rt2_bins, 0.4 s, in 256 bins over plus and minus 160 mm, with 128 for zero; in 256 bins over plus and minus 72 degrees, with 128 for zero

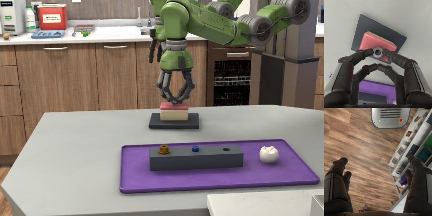R 357 -152 108, 0 0 -100, 0 100 0, 126, tips 18 -74 147, 18 74 147, -18 74 147, -18 -74 147. L 512 234 85, 0 0 -100, -99 15 0, 16, tips 19 16 146, 18 -17 146, -18 -7 142, -18 4 142. Base. Camera 1099 1287 449, -43 -85 -31, -89 46 -1

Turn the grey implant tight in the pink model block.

0 128 128 128 128 128 128 0 128 128 128 128 128 128 128 128 128 128 128 128 138 121 128 128 127 41 252 128 128 128 128 128 128 128 128 128 128 128 128 128 128 128
